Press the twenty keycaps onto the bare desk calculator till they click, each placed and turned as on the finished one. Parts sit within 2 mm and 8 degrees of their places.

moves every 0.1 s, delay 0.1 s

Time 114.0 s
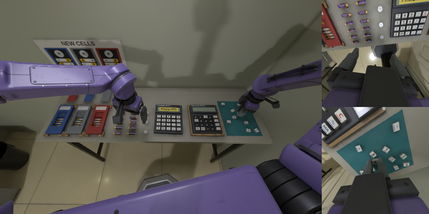C556 R606650340500600500538500593019e601529290 L471619317500600500595500468094e403536277

R441498488500546500500
R441500488500547501500
R442500488500546501500
R442500488500546501500
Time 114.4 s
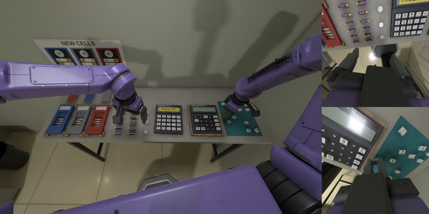C556 R586649337501600500581499558019e583521295 L471619317500600500595500468094e403536277

R445500489500543500500
R451501490499538500500
R463505492499529501500
R475509495500520501500
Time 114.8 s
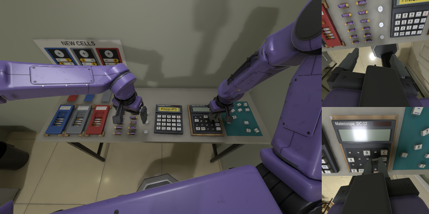C556 R568649333501600500599499512019e564518298 L471619317500600500595500468094e404536277

R487510497
R494507499
hold
R499501500
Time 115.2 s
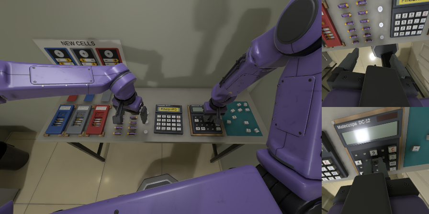C556 R563652332500600500600500499019e558519299 L471619317500600500595500468094e403536277

hold
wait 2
R500503500500501500500
R500506500
R500507500
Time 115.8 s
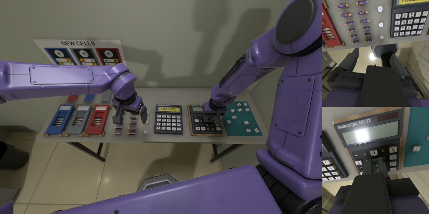C556 R563652332500600500600500499019e559520300 L471619317500600500595500468094e403536277

R500507501
R500509500
R500511500
R500509500
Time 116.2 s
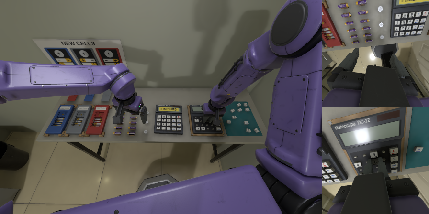C556 R563655332500600500600500498019e559522302 L471619317500600500595500468094e403536277

hold
R500505500
R500503500
R500502500
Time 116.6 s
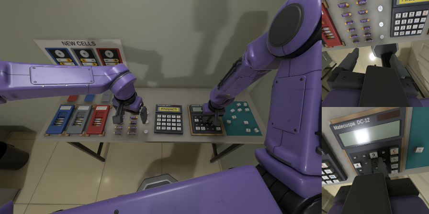C556 R563655333500600501600500498019e559522303 L471619318500600500595500468094e404536278

hold
hold
R500502500500499500510
R500502500500500500508
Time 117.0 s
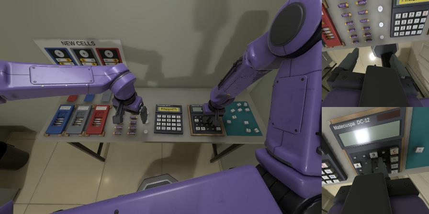C556 R563655332500600500600500498020e559522302 L471619317500600500595500468094e404536277

hold
R501501500500500500500
R501500500
R501495500
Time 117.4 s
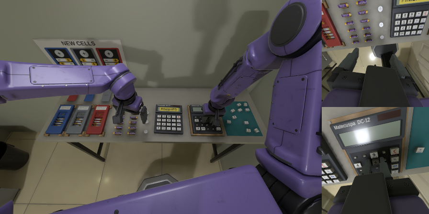C556 R563655332500600500600500498027e559522302 L471619317500600500595500468094e404536277

R502489501
R507483503500498500500
R515482506500495500500
R530487513500490500500
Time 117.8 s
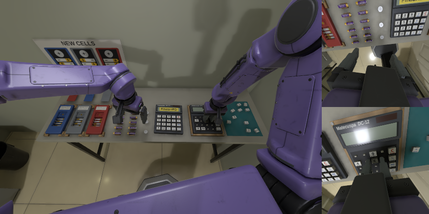C556 R564651333500600500600500500027e560520300 L471619317500600500595500468094e404536277

R545494520500485500500
R555499524499483500500
R559501525499482500500
R559501525500481500500
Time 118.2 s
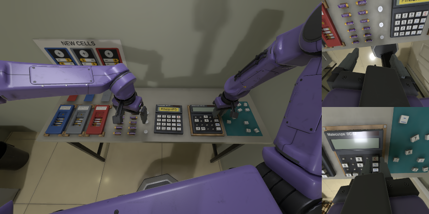C556 R579649339499600500599501517027e570520299 L471619317500600500595500468094e403536277

R557502525501481499500
R554511523501482499500
R549521521500485499500
R538525516500489499500
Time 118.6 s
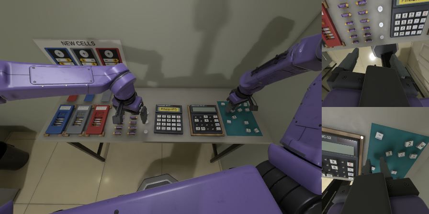C556 R599651348500600500592501538027e585527300 L471619317500600500595500468094e403536277

R525521511500492500500
R512515506
R504510502
R500507500
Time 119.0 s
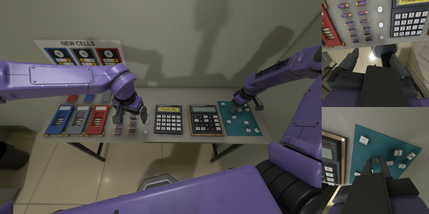C556 R608658351499600499588501547027e592536303 L471619317500600500595500468094e403536277

R500505501501500499500
R500503501
hold
hold
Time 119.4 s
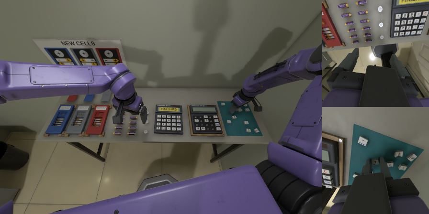C556 R608660352500600500588500547027e593538304 L471619317500600500595500468094e403536277

hold
hold
R500500500500500500473
hold
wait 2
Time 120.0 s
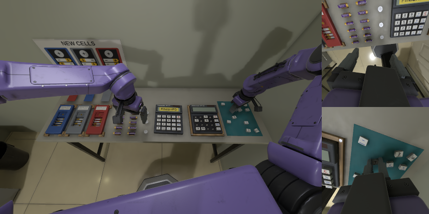C556 R608660352500600500588500547019e593538304 L471619317500600500595500468094e403536277

R500496500
R500489500
R496483499500501500500
R489481497500503500500
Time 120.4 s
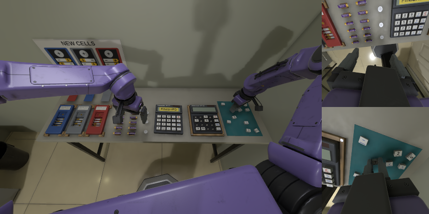C556 R608658352500600500588500547019e592537303 L471619317500600500595500468094e403536277

R475480494500506500500
R459478491500510500500
R446481487499513500500
R440488485499515500500
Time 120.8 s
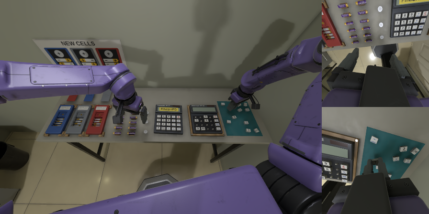C556 R598651350500600500592499539019e587529301 L471619317500600500595500468094e403536277

R438495485499515501500
R438500485500515501500
R438501485500515501500
R438500485500515500500
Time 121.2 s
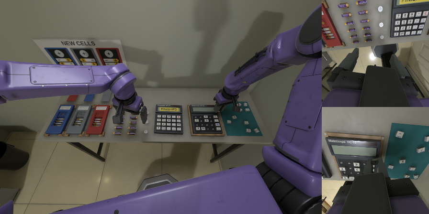C556 R577649345500600500598500522019e572523301 L471619317500600500595500468094e404536277

R441500486500515500500
R445500487500514500500
R455503489500511501500
R467507492499508501500
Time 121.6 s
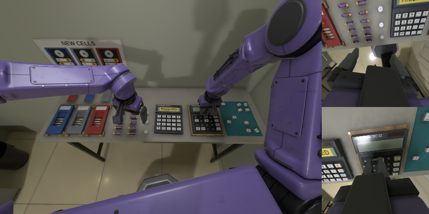C556 R557649340501600500600499504019e556520300 L471619317500600500595500468094e404536277

R480509495499505501500
R491508498
R497505499
hold
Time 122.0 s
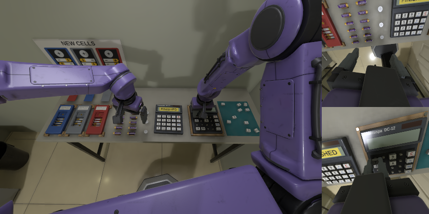C556 R550651338500600499600500498019e550521301 L471619317500600500595500468094e403536277

R500501500
hold
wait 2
R500503500
R500505500501500500500
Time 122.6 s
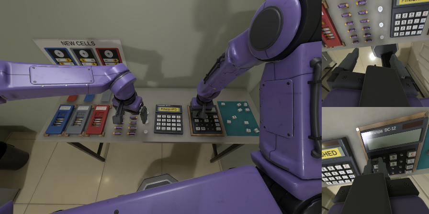C556 R550652339500600499600500498019e550522301 L471619317500600500595500468094e403536277

R500507501
R500507501
R500509500
R500511500
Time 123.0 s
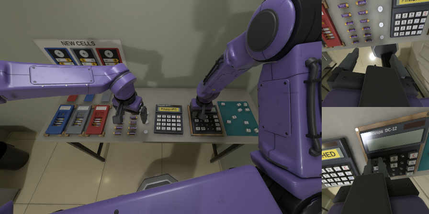C556 R550654339500600500600500498019e550523303 L471619317500600500595500468094e403536277

R500509500
hold
R500506500
R500503500
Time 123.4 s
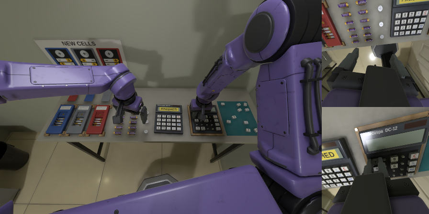C556 R550655340500600501600500498019e550524304 L471619318500600500595500468094e404536278

hold
hold
hold
R500503501500500500510
